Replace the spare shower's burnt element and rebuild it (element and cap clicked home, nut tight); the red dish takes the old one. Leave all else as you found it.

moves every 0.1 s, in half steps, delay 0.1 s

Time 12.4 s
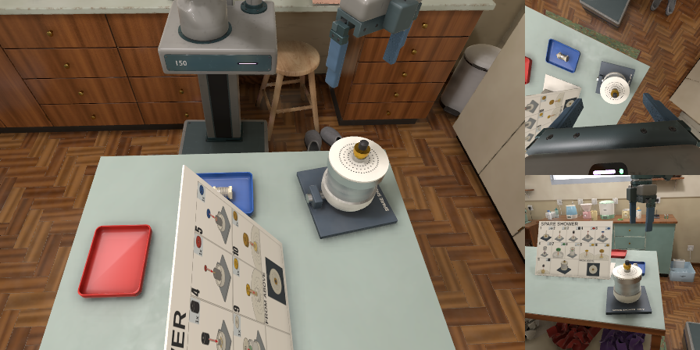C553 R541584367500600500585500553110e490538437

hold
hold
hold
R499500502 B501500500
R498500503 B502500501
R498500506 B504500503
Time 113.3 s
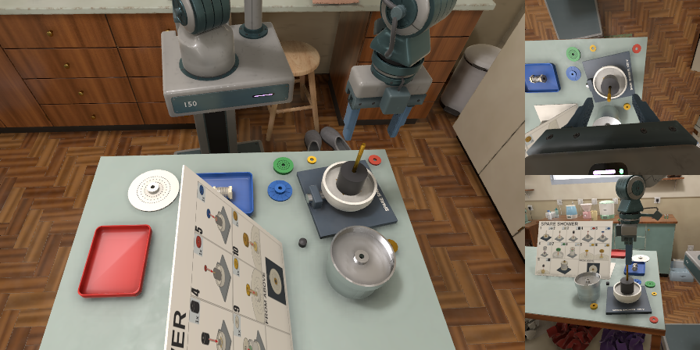C553 R550611358501600500599499513071e494519419

R494514491500484500500
R498516496500490500500
R498508499
hold
hold
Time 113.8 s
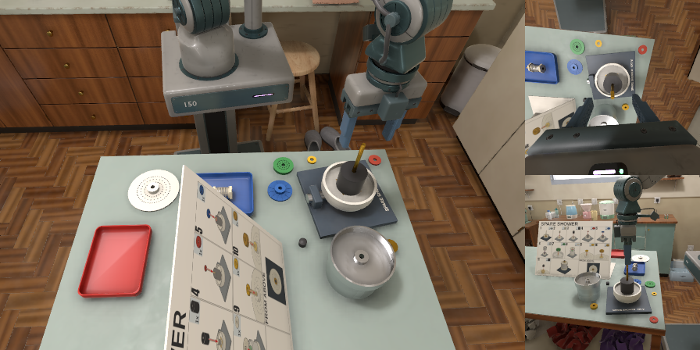C553 R548613357500600500597500522071e493520418

hold
R500518500
R500538500
R500558500
R500568500
R500572500
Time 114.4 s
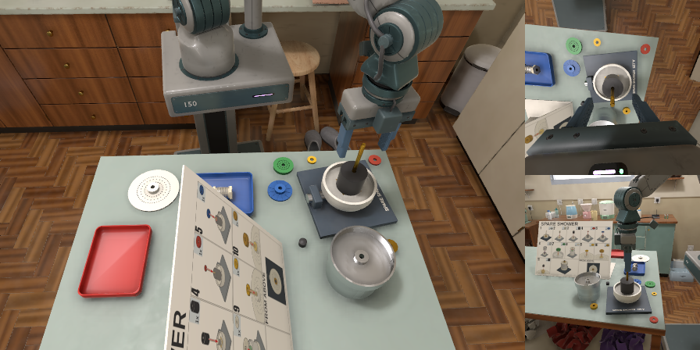C553 R548623357500600500597500522071e496522415

R500570500
R500554500
R500538500
R500520500
R500510500
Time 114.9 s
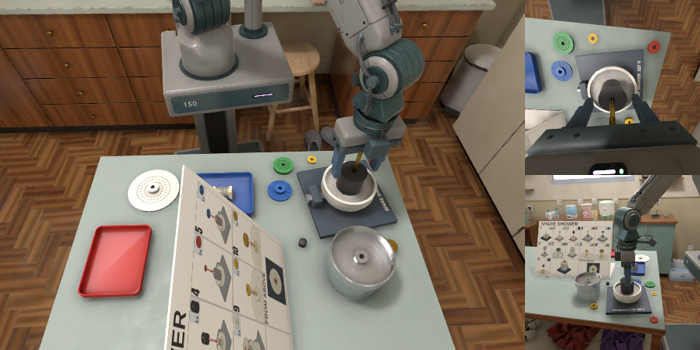C553 R548635357500600500598500522071e499526411

hold
R500500500
R500500500500500500476
hold
hold
hold
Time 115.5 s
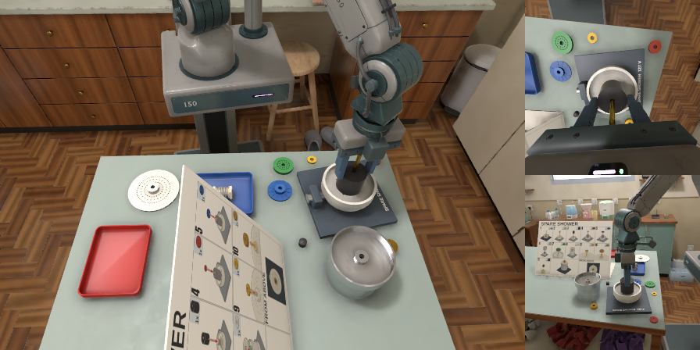C553 R549636357500600500598500522053e499526410

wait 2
R499486502
R499468502
R500446500
R500434500
R500426500
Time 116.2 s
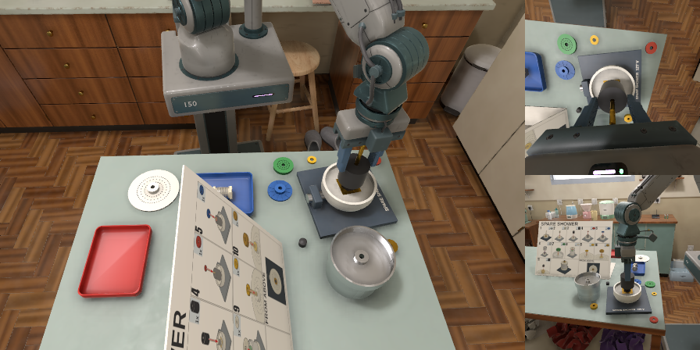C553 R549629357500600500598500522053e497524412

R497426501
R500426500
R500426500
R500426500
R497430501
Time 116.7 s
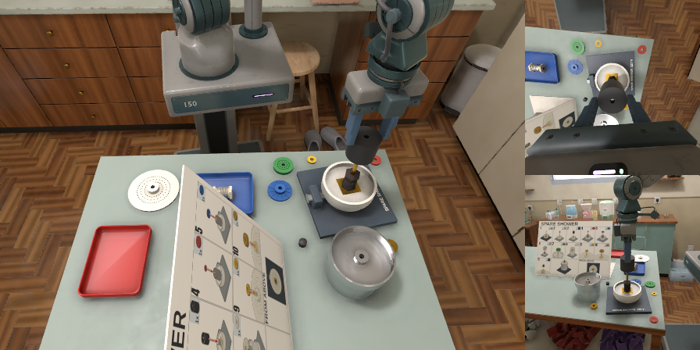C553 R549608357500600500597500522053e492519419

R490446496
R479468492
R460504482
R442536475
R429556469
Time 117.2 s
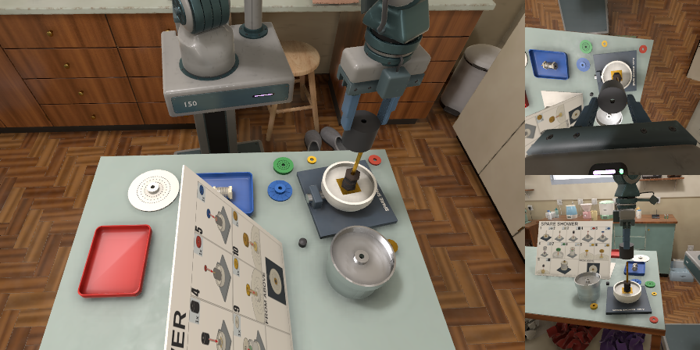C553 R541603354500600500597500522053e489518420

R424566466
R421570464
R421572464499500502500
R428576468
R436584474
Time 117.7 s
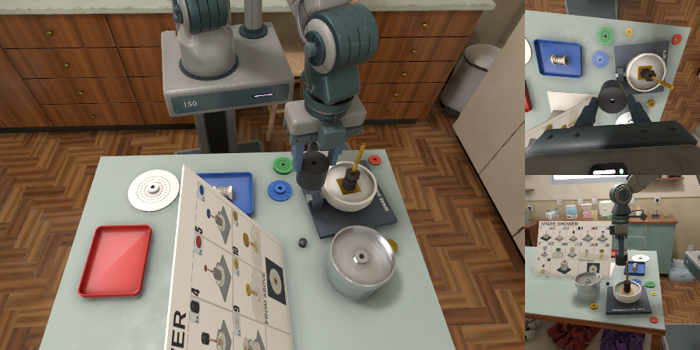C553 R524619346500600500597500522053e485519415

R450594478e491526451
R463596484
R479586492
R490570496
R497548498
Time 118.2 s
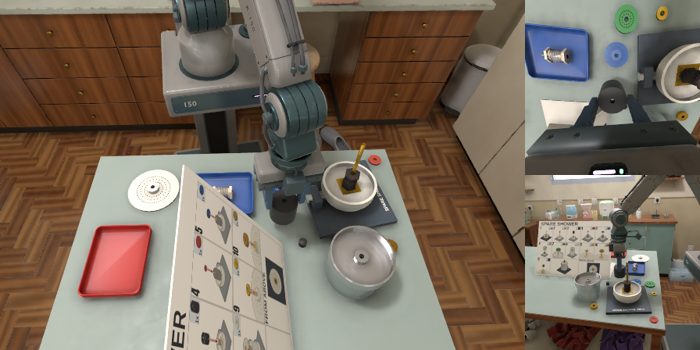C553 R514642341500600500598500522053e484526404

R498534499
R500520500
R502510501
R500502500
R500502500
hold
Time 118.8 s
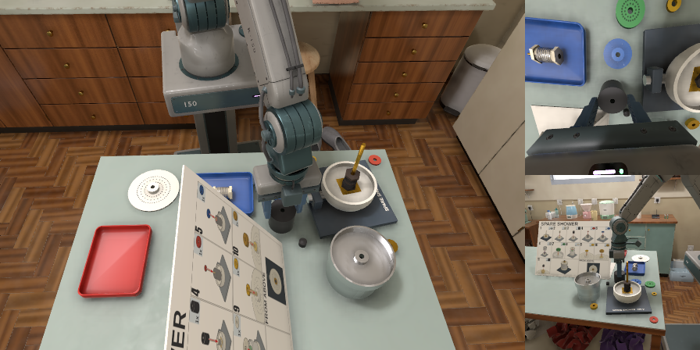C553 R513649341500600500598500522053e486529400

hold
R500500500
hold
hold
hold
R500500500500500500518
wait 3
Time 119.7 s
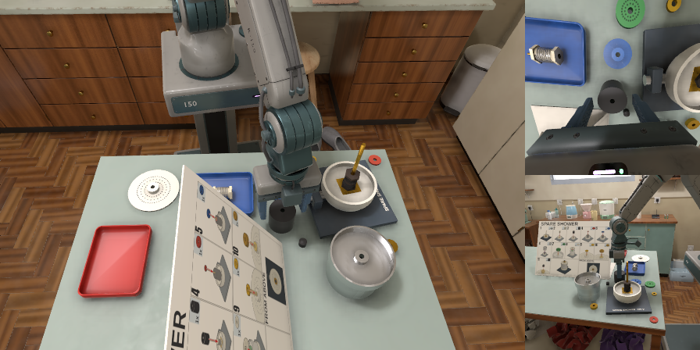C553 R513649341500600500598500522071e486529400

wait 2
R500488500
R501476503498500499478
R504460509488500497500
R508454521477500495500
R516458546468500494500
R522470566465500492500
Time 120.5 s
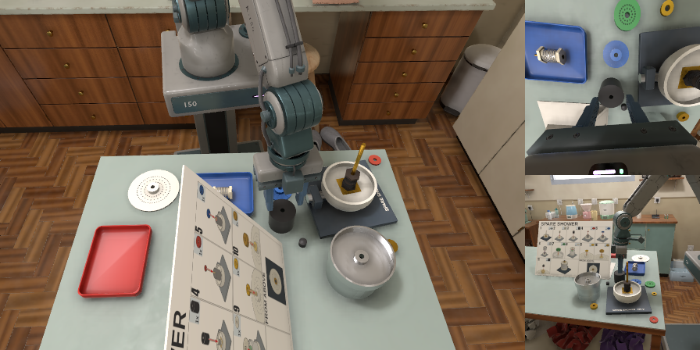C553 R514642343502600492598500522049e484523407

R528480565467500493500
R527484550471500493500
R528486542475500494500
R528486539477500495500
R533486530480500494500
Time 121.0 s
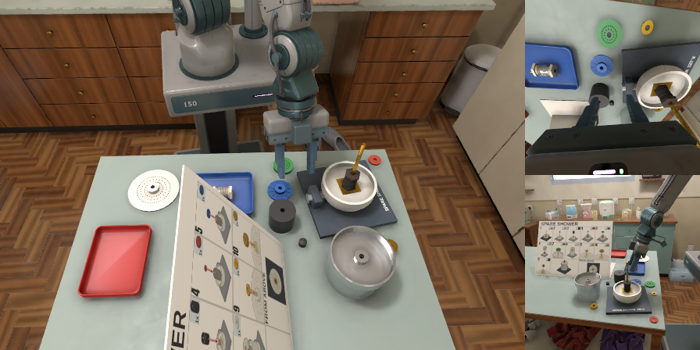C553 R520636357508593465598500522049e487514428

R536488518482500495500
R536492511483500497500
R537490512483500497500
R537490512483500497500
R547486508480500494500
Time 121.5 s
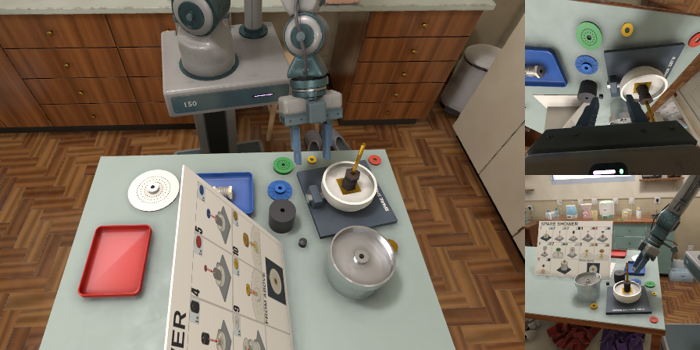C553 R529633362511586450597500522049e499514442

R559482504475500494500
R569480503473500495500
R561488501473500495500e602572600
R546500498475500494500e595580589
R529514499479500496500
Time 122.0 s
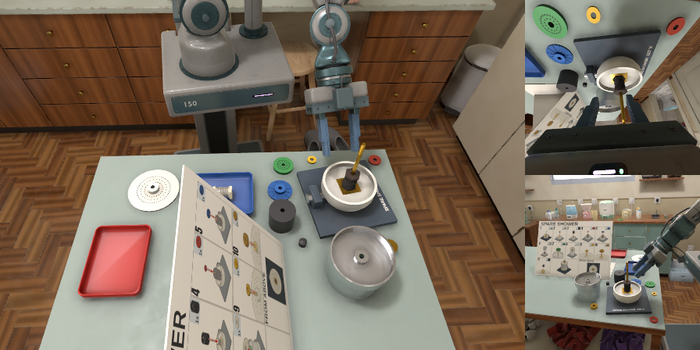C553 R543629363515573434598500522049e521525464

R514518500483500497500
R506514499
hold
hold
hold
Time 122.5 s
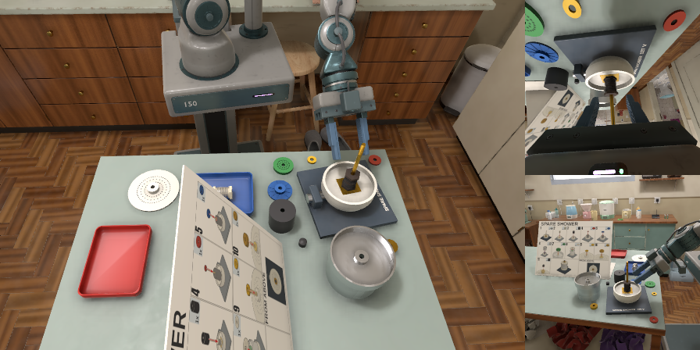C553 R547632363517565426598500522049e534539475

hold
R499508487
R499516478497498501500
R501520472
R503520473
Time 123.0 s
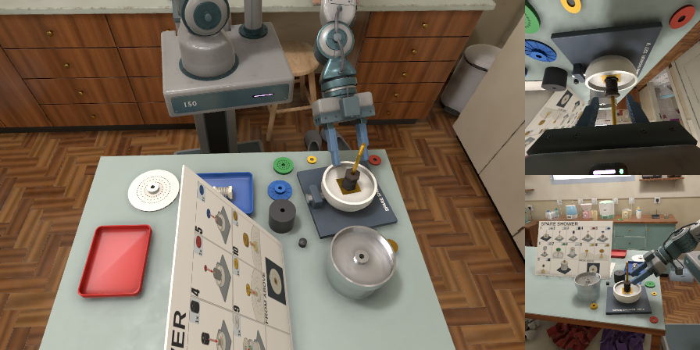C553 R547635360517564425597500523049e536541474

R502518475
R504518479
R504512486
R501506491
hold
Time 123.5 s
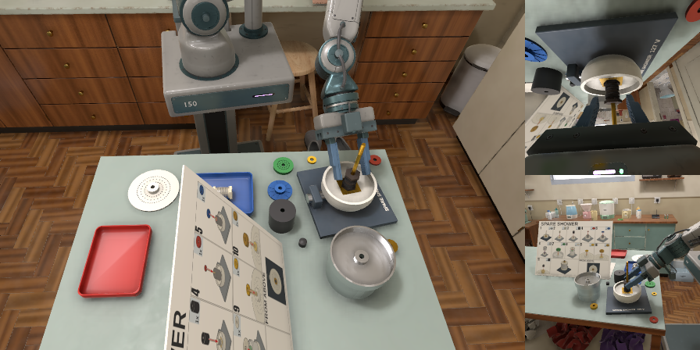C553 R548639355517564425597500523049e541546468

hold
R500500500500500500460
R500500500500500500460
R500500500500500500462
R497500501
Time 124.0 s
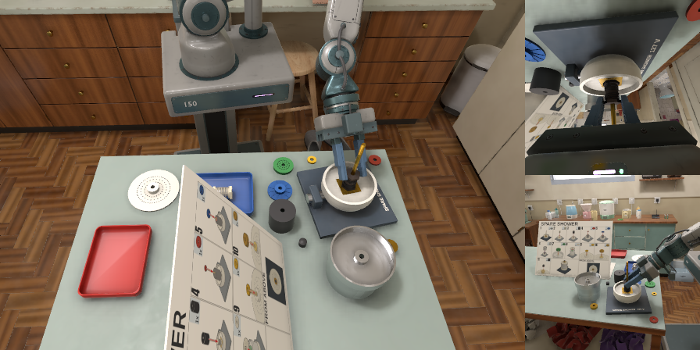C553 R548639355518564425597500523031e542546468

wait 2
R497492501
R497484501
R497476501
R497476501
R498466499
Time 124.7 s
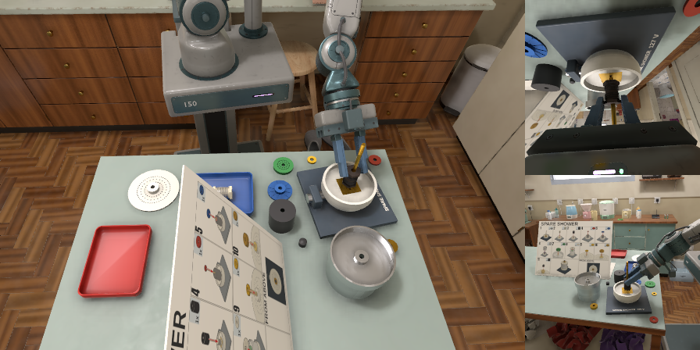C553 R548636355518564425597500523031e540544468

R497450501
R497434501
R497424501
R496416500
R496414500501500498500
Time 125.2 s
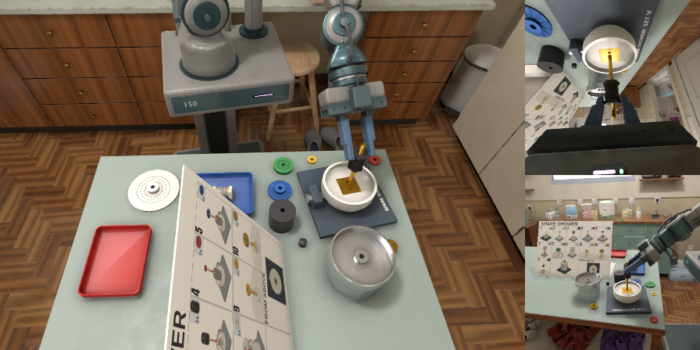C553 R548621355518564425597500523031e528531468

R496416500
R496418500502500501500
R496430500511494505500
R497440501521486511500
R493444500529482511500e368454416
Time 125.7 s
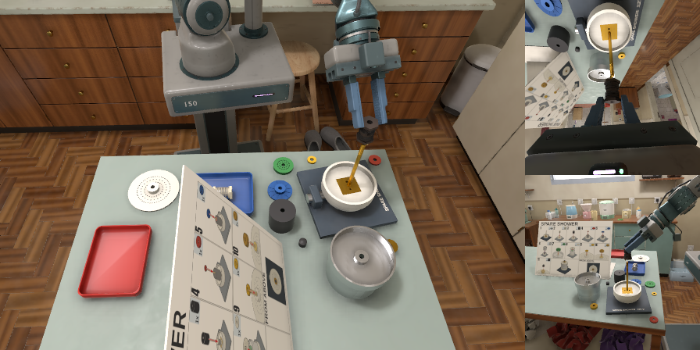C553 R548600355518570431596502527031e496512458

R487440501532478513500e404476442
R484442506537474516500
R476442504541472517500
R458442499545466522500
R438442496547460530500
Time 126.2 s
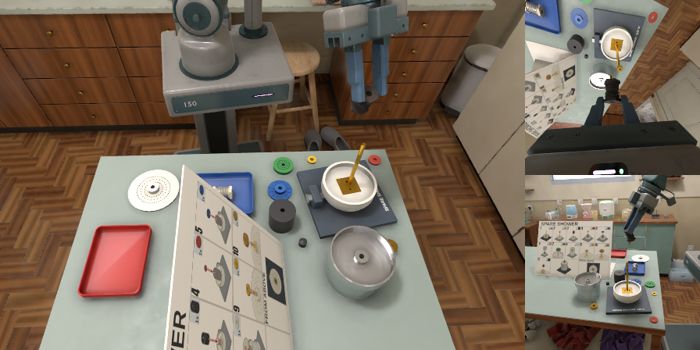C553 R543586356519589459589502546031e482508449

R415454489544456535500
R396470481539456539500
R383488476533458538500
R380502473528462534500
R378514472526466533500
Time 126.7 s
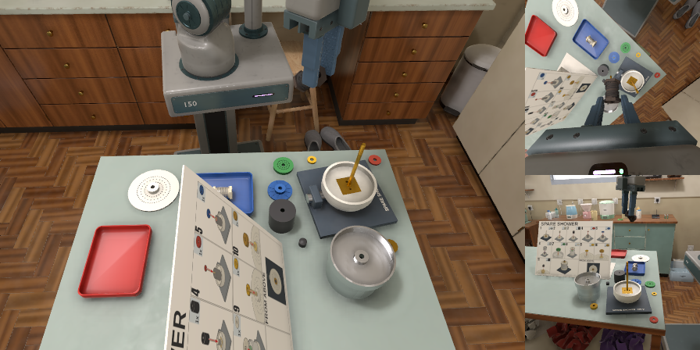C553 R519577352499600496564504576031e489512439

R379516471525466532500e529524447
R380514469523466531500
R380514469520466529500
R380516469513466527500
R382520466506464525500
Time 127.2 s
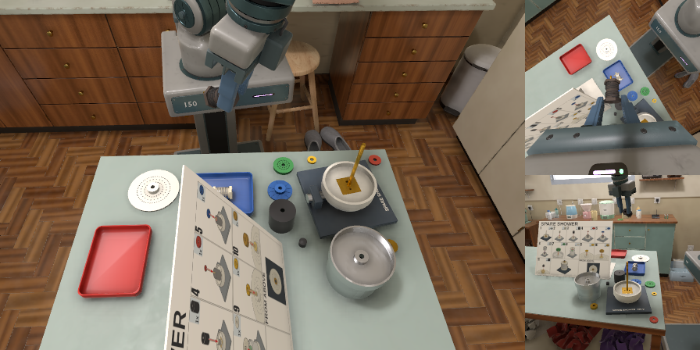C553 R485581343470595511535500594031e493517424

R388528464502462523500
R389536465502460523500e493502489
R394546466501458524500e498504489
R399554465501456524500e498504489
R408564466499454523500e497506486
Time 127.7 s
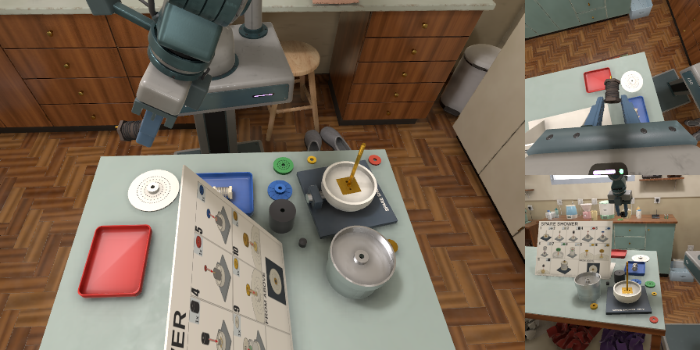C553 R460590335452587501504501600031e492518421

R414574467499454521500e499506483
R428586471498454515500
R441594474496454510500
R454604476496454507500
R463608479495454504500
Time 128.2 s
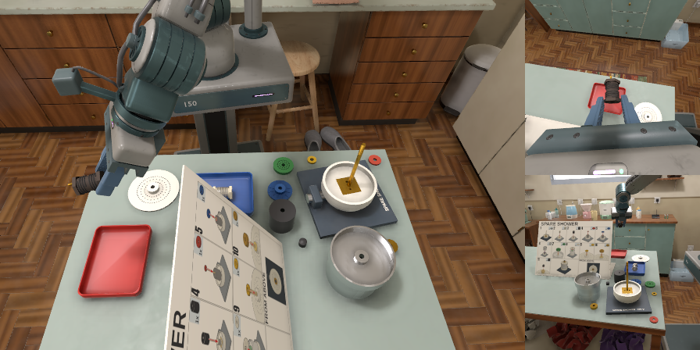C553 R439613327444580477462500592031e491521414

R476612482495456504500
R485614486496460502500
R495610490498462503500
R502604494498466503500
R505582496496474502500
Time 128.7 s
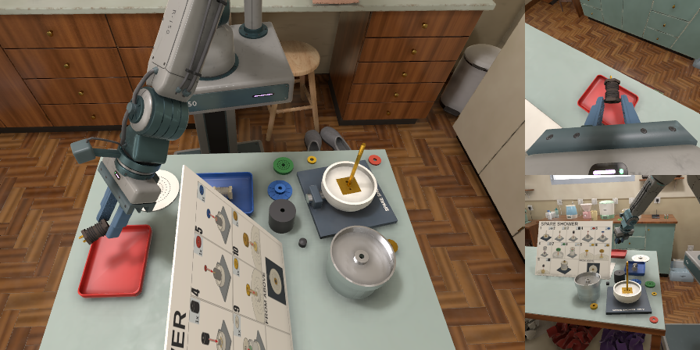C553 R435641324453577458433499574031e497533400

R504556498497482501500
R501528498
R500512500500496500500
hold
hold
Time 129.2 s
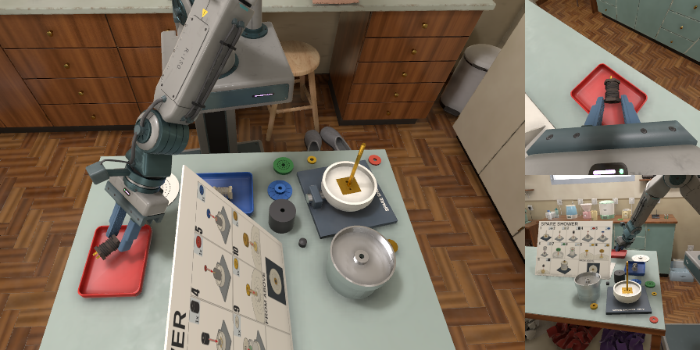C553 R435649323456577453427500568031e502540395

hold
R499506497496498495500
R500514496489496491500
R499520494484494488500e502520482
R500520493482492487500
